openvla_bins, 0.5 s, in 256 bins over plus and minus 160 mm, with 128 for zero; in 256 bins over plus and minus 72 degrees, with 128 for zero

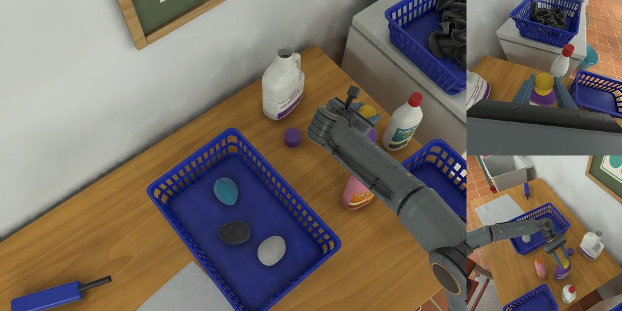R 383 -122 1304, 59 -19 78, 69 62 -37, 48. Camera 1393, -8 -45 -89

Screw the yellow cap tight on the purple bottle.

127 122 115 128 128 128 147
